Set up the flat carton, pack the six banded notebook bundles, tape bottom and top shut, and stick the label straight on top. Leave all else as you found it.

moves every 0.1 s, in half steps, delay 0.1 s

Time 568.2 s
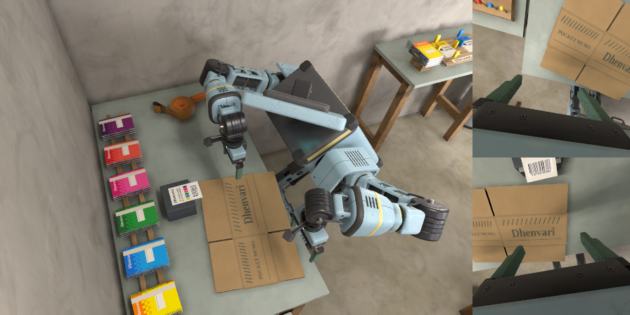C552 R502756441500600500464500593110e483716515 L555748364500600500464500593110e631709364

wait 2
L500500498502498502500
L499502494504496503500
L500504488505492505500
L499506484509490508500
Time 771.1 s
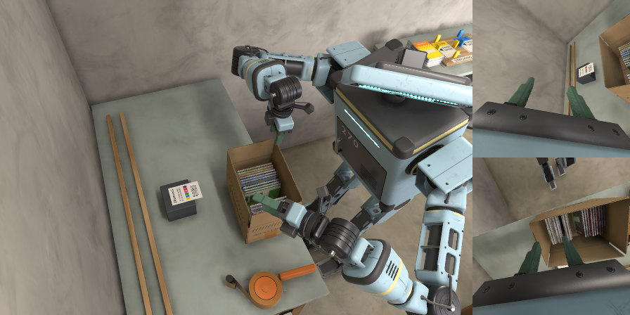C552 R541721454499600507521507403042e517694518 L520695377423523559538591514066e623721318

B448473463
B451475465
B459479471
B469484478
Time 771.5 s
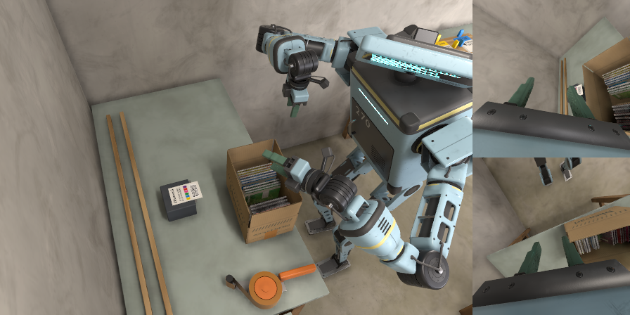C552 R555721479499600506512506401042e535694542 L527694405429524566539591510066e624721334

B482490486
hold
hold
hold
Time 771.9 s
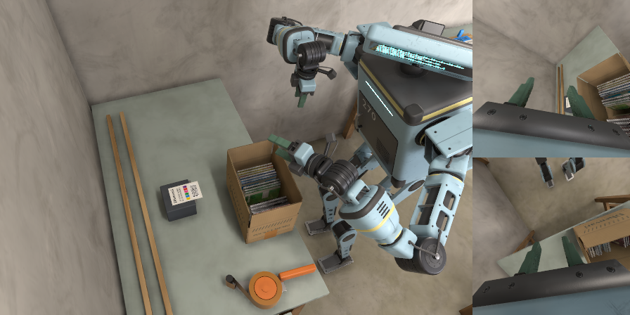C552 R560721488500600506509506401042e545694554 L530695415431523568540591509066e625721342

hold
hold
hold
hold
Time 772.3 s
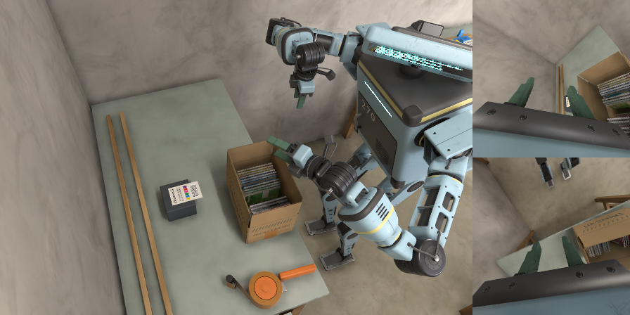C552 R560721488500600507509507401042e545694554 L530695414431523568540591509066e625721342

hold
hold
hold
R482504486498532500497e505466507 L496520487508490471474
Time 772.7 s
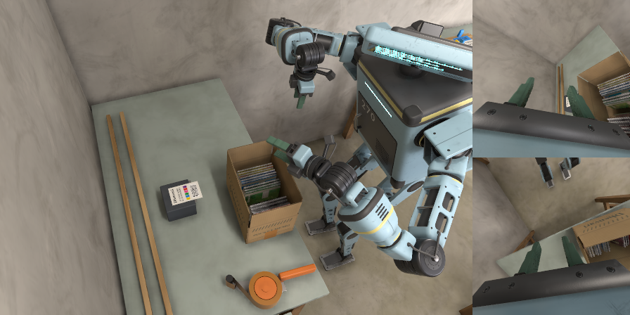C552 R560721487500600507509507401042e545694554 L530695414431523568540591509066e625721342

R465510473498564498500e510434512 L493540474518478440500
R455510469498578498500e509442504 L492546470520472430500
R455510469498578500500e503472494 L496546471518470430500
R455510469498578500500 L496546471518466430500
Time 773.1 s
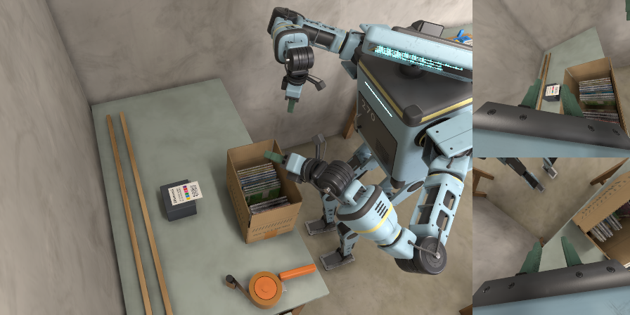C552 R552723481504600504458506410039e546684554 L528704409436547560573562530040e622715342

R455510469498578500500 L496546471515462432500
R458510467500578500500 L497544473512458437500
R457512469502578498500e496494477 L499546475508454438500
R457512469502576498500 L500548478506450440500
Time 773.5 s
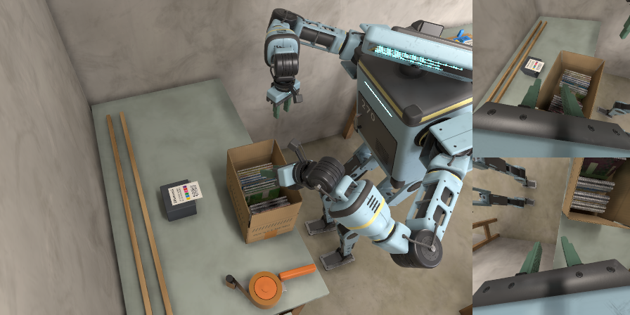C552 R542725474507600501415507448039e545684549 L528714403448571548579519558040e617710344

R457512469502578500500 L500548478505448442500
R459518472504578503500 L500548478503444445500
R459524472504578503500 L502546478498442449500e467476522
R459524472504578503500 L502544480493440452500e467476524
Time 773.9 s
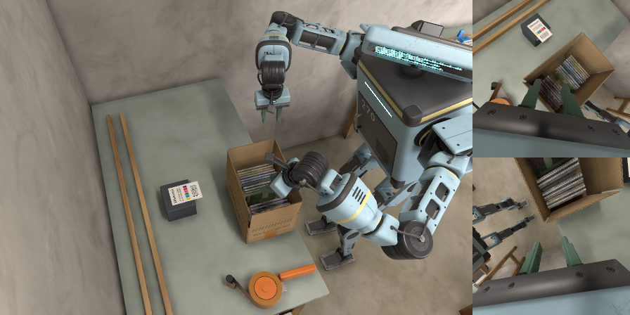C552 R534728469507600499400507497039e545684545 L528723399463587534555492583040e612707347

R458524473504578503500 L502544478490438455500e464482528
R460526474504578503500e498500469 L502546478488434457500e463488532
R458526473504576503500e498498467 L504542478485432460500e465488534
R459522472503576505500e499508465 L504540478483434464500
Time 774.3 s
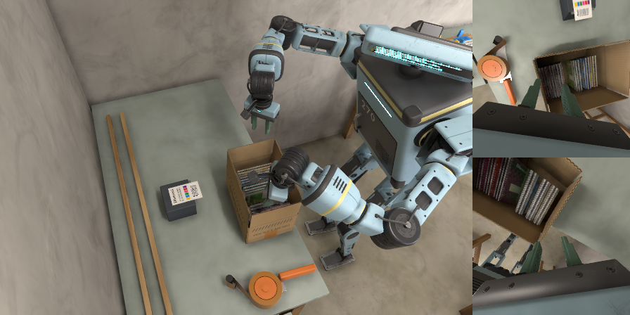C552 R524734462505600499419505558039e544684536 L528734393486598511501489599040e602703355

R459524472503578507500 L504540480482438468500
R458526473503578507500 L502524488487460481500
R462522476503572505500
R477514483504546503500
